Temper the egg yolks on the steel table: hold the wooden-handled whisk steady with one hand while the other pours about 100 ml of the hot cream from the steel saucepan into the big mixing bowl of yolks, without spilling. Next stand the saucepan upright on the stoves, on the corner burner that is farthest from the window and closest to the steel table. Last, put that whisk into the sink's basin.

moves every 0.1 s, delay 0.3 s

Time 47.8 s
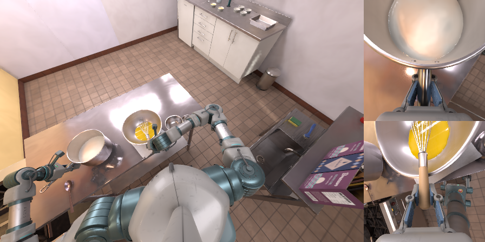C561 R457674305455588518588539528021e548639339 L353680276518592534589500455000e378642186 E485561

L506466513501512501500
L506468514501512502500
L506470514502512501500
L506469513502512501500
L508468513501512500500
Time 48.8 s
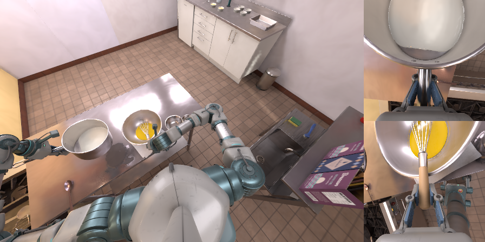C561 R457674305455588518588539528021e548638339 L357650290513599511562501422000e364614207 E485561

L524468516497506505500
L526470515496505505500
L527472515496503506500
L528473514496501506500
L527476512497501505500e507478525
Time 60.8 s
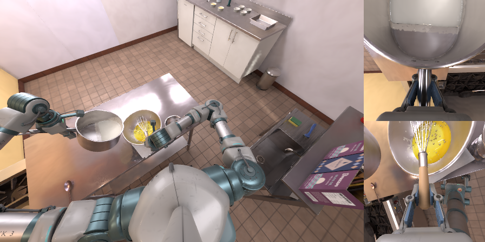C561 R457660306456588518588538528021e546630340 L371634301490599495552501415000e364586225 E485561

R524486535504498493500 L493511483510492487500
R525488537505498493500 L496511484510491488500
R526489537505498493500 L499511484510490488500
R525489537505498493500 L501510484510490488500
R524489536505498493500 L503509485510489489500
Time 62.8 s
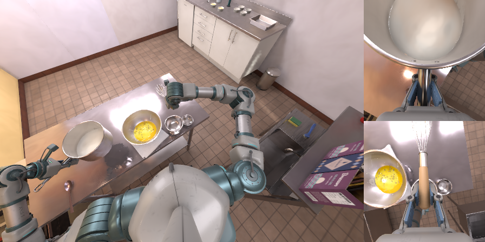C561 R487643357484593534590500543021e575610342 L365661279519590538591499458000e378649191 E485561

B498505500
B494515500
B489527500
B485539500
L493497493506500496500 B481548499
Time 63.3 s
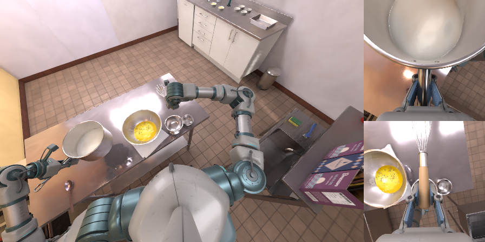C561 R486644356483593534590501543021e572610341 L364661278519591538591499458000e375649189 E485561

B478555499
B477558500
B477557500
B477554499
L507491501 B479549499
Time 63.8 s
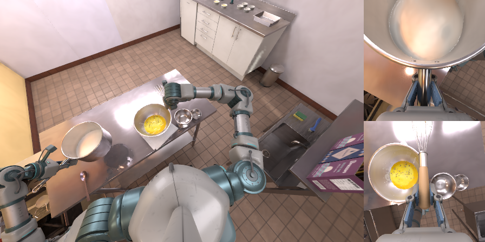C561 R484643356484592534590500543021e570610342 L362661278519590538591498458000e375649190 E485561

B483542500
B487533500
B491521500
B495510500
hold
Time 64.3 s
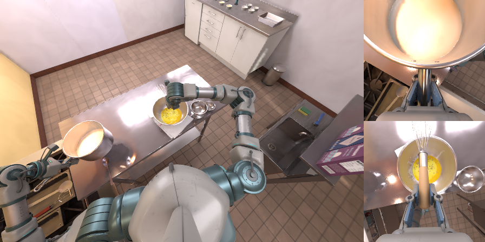C561 R489643358484592535590499543021e580610344 L367662280520590538591498458000e382649193 E485561

hold
hold
hold
hold
hold
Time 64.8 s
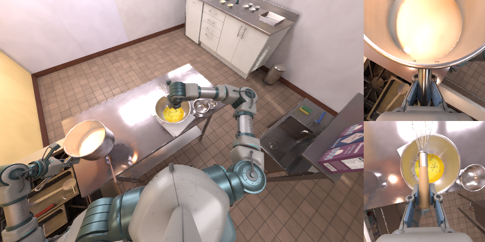C561 R489644358483593534590501543021e578611342 L367661279519591538590499457000e378648191 E485561

hold
hold
hold
R504498499 L504492498501500498500 B500500500
E511499
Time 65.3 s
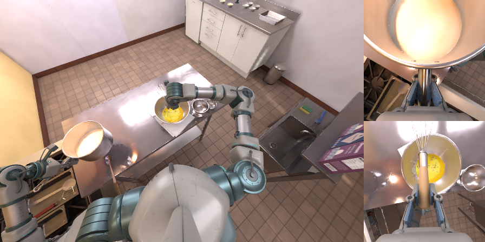C561 R486643357484593534590500543021e575610342 L365662279520590538591498458000e378649191 E485561

E533496
E564492
E596489
E623486
E643484
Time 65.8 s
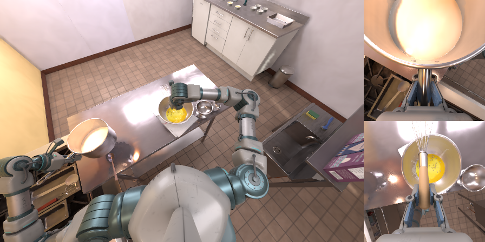C560 R501644358488593536595500532021e587610333 L371662294523592532585497448000e373647206 E492560

E652482
R502498497 E652482
E643483
E623486
E596489
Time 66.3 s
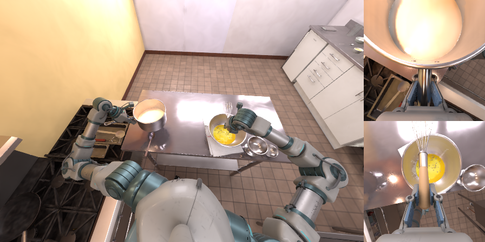C555 R586645325515593535591500459021e632612248 L447663366539592508527497404000e389649300 E534555

E562493
L499493498500500494500
hold
L499493497
hold
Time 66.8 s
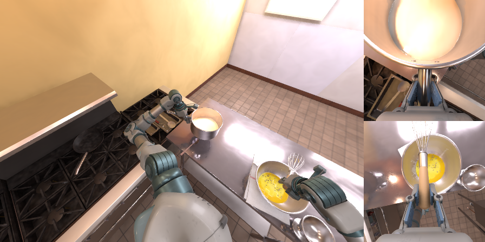C552 R620646273530593523561500421021e624613184 L517664376538592489478497402000e435650346 E563552

hold
hold
hold
L499493499499498494500
L498493502499496494500
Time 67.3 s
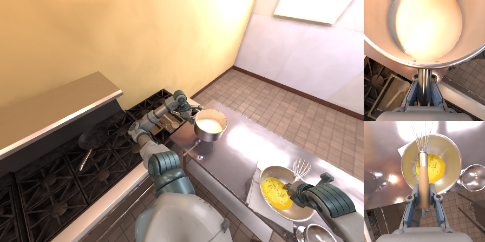C552 R621646272530593523560500420021e624613182 L520664376538592488477497403000e437650346 E564552

L497493505499494494500
L496494507499492494500
L495494509499490494500
L494494511499488494500
L493494514500486494500
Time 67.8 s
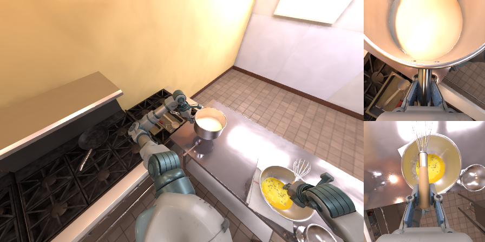C552 R621646272530593523560500420021e624613182 L519664379539592492486498401000e436650346 E564552

L493495516501484494500
L493495517501484493500
L492495517501484493500
L492494518501483494500
L493494518502483494500
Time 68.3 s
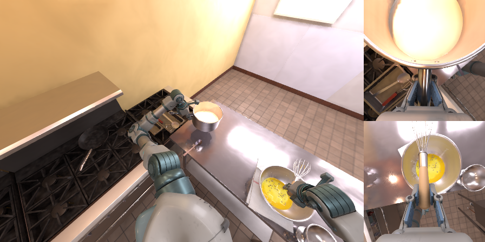C552 R621646271530593523560500420021e624613182 L515666388539592505515498401000e436652344 E564552

L493494517503484494500
L492494517503484494500
L492494517503483494500
L493493517504483494500
L493493517504484494500
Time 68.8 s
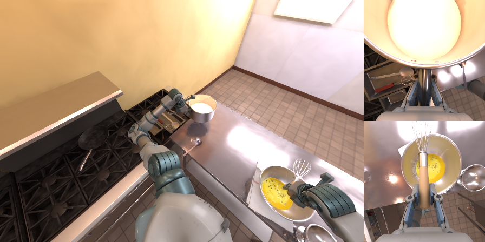C552 R621646271530593523560500420021e624613182 L511667399535592518547499412000e436652344 E564552

L493494517504484495500
L492494517504483495500
L492494517505483495500
L493493517506484495500
L493494516506484496500
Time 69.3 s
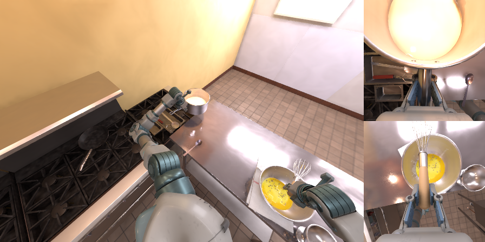C552 R621646271530593523560500420021e624613181 L507668410527592529575499434000e438651346 E564552

L493498518506484496500
L494503521506483497500
L495510524506483497500
L497517527507484497500
L498524529506484498500
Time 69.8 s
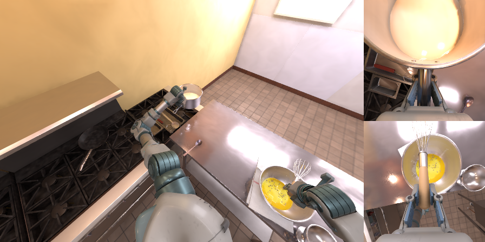C552 R621646271530592523560500420021e624613181 L504671422515591537593500463000e441648349 E564552

L499528530506485499500e516503508
L499529528508487499500
L500529523508489499500
L500527515507492499500
L500525508508495500500
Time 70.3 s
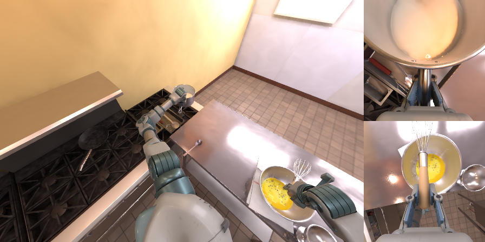C552 R621646271530592523560500420021e624613181 L502689439503592540600500493000e449646355 E564552

L500523503508498500500
L499520500507499500500
L499518498
L500518497
L500517497
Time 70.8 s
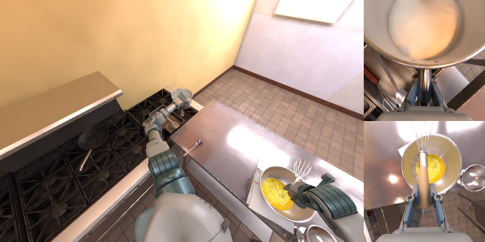C552 R621646270530593523560500420021e624613180 L502707445500591541600499503000e456652355 E564552

L499514497
L499508498
L500503498507500501500
L500498497
hold
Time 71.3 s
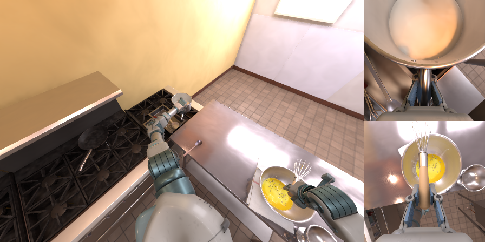C552 R621646270530593523560500420021e624613180 L502720445499591541600499503000e460656354 E564552

hold
hold
L499494498
L499496498
L499498498
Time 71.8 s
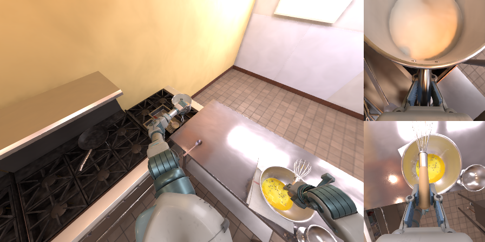C552 R621646271530593523560500420021e624613180 L502721445499591541600500503000e461657354 E564552

L499497498
L500497497
L499497497
L499498498
L499499497e505509496
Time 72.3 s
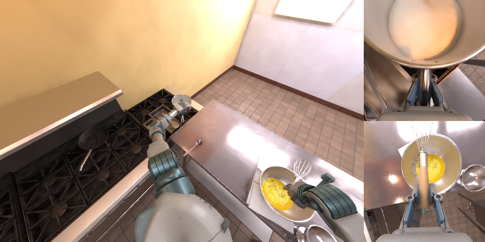C552 R621646271530593523560500420021e624613180 L502724445499591541600500503000e462658354 E564552

L499501497e506510495
L499492496498500498500e504498504
Le502495506
hold
hold
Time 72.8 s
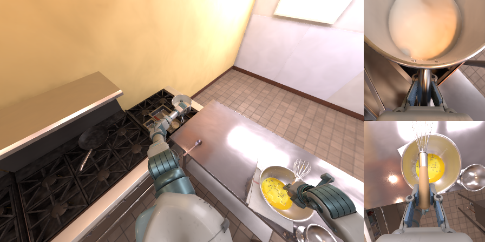C552 R621646271530592523560500420021e624613182 L502724446500591541600499503000e463659355 E564552

hold
hold
L500496498
L500501499502500502528
L499501499
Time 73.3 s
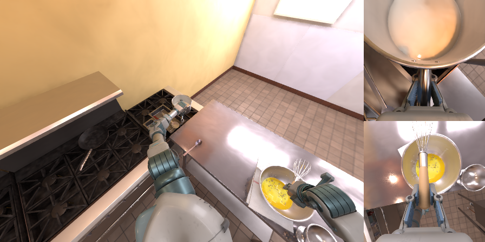C552 R621646272530592523560500420021e624613182 L502724446500591541600499503000e462659355 E564552

L499499498501500500500
hold
hold
hold
L499497497
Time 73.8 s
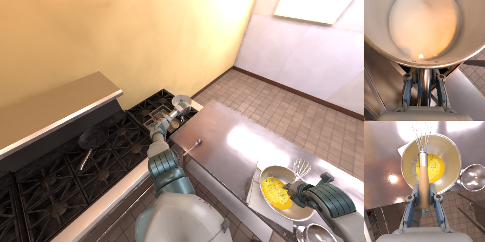C552 R621646272530592523560500420021e624613183 L502725447499591543600500503034e463659355 E564552

L499491495
L500483493
L500474490
L499468487
L499465485
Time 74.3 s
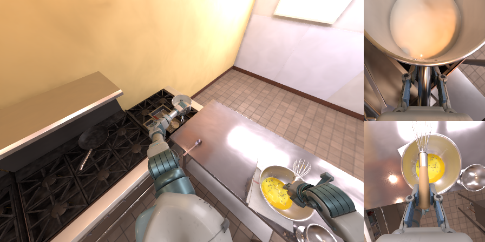C552 R621646272530593523560500420021e624613183 L502722445499591542600500503034e460658355 E564552

L499463483
L499458481
L498454478
L497452475
L498450473
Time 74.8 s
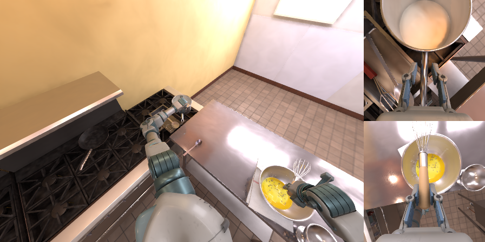C552 R621646272530592523560500420021e624613183 L502703438499590543600499503034e449651354 E564552

L499450472499501501500
L501452471499502501500
L506454468500504500500
L511457465500506500503
L518463462499508501500
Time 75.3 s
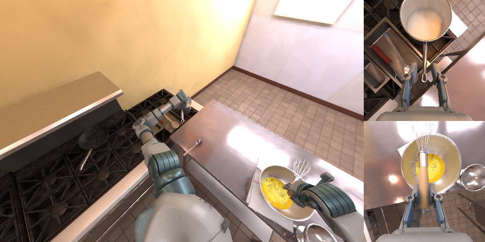C552 R621646272530592523560500420021e624613183 L502677424500590543600500501034e442647352 E564552

L524468461499510501506
L530474460500513500500e503480510
L534480459500515500503e503476511
L536485459499516500500e508476513
L537486460499516500500
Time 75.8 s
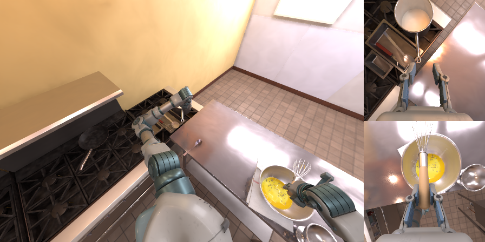C552 R621646272530592523560500420021e624613183 L513659405507590543599500485040e442642354 E564552

L538486459500517500500
L539486459500517500505
L539487459499517499500
L538487459499517499503
L538486459500517499500
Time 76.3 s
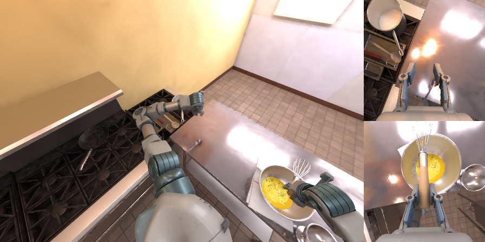C552 R621646272530592523560500420021e624613183 L534652384518590540590502456048e448626362 E564552

L538486459500516499503
L538486458499517499500e533444501
L538487458499517499500e537453498
L538487458499517499503
L537487459499517499505
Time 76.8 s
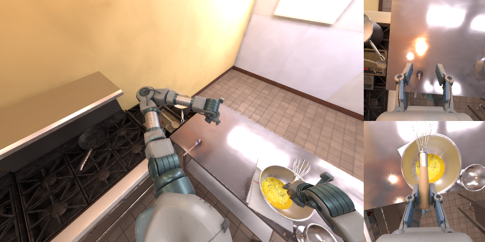C552 R621646272530592523560500420021e624613183 L554646363529590533572502431054e462595366 E564552

L534487462499515499500
L530488467500513499500
L522491476500510499500
L513494484499507499500
L506495492
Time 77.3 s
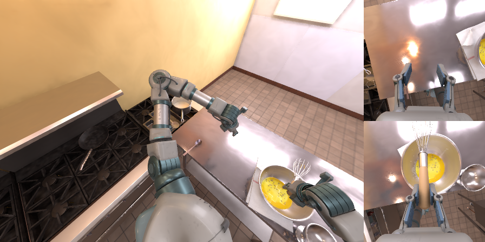C552 R620646272530592523560500420021e623613184 L573640343537590524551502414059e482574362 E564552

L501497497
hold
hold
hold
B502497494
